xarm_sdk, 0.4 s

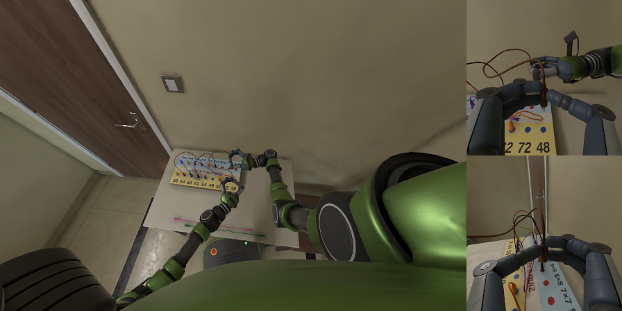R 566 -92 212, 58 82 -6, 82 -57 7, 4, tips 0 -11 128, 12 10 130, -12 11 130. L 429 -88 212, 93 -36 -1, -36 -93 -8, 4, tips 0 11 127, 12 -10 130, -12 -11 131. Base. Camera 100 -16 967, 52 -12 -84, -22 -98 0
right.set_servo_cartesian([566.4, -92.0, 212.0, 130.6, -84.9, 104.3])
right.set_gripper_position(30)
right.move_thumb(0.0, -11.3, 127.6)
right.move_index(11.5, 9.9, 130.1)
right.move_middle(-11.5, 10.6, 130.2)
left.set_servo_cartesian([428.9, -87.8, 212.0, -99.9, -85.3, -101.3])
left.set_gripper_position(30)
left.move_thumb(0.0, 10.9, 127.2)
left.move_index(11.5, -10.4, 130.0)
left.move_middle(-11.5, -11.0, 130.5)
base.move(0.0, 0.0, 0.0)

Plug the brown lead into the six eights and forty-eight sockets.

right.set_servo_cartesian([565.7, -92.1, 165.4, 130.3, -84.9, 104.6])
right.set_gripper_position(0)
right.move_thumb(0.0, -4.6, 124.1)
right.move_index(11.5, 4.6, 127.2)
right.move_middle(-11.5, 3.7, 126.2)
left.set_servo_cartesian([429.0, -87.9, 164.9, -99.5, -85.3, -101.7])
left.set_gripper_position(0)
left.move_thumb(0.0, 4.9, 124.2)
left.move_index(11.5, -4.6, 127.0)
left.move_middle(-11.5, -5.0, 127.5)
